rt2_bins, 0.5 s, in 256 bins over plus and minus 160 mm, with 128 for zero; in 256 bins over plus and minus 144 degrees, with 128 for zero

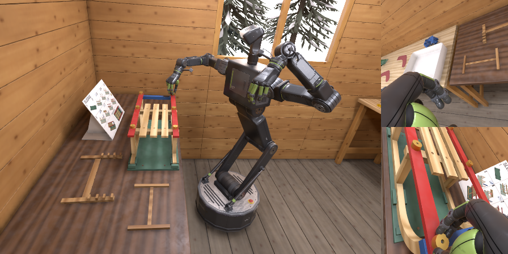R 347 -402 221, 0 -1 -100, 91 42 -1, 19, tips 14 30 124, 24 63 125, 6 65 126, -11 43 56, -22 42 51. L 362 401 481, 1 1 -100, -99 -17 -1, 33, tips 16 -23 124, 24 -71 126, 7 -71 125, -10 -40 66, -21 -39 60. Base. Camera 1078 1041 831, -47 -74 -48, -87 50 7

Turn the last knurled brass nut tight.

0 128 129 128 128 128 86 245 128 128 128 128 128 128 128 128 128 128 128 128 128 128 128 128 128 128 128 128 128 168 128 128 128 128 128 128 128 128 128 128 128 128 128 128 128 128 128 128
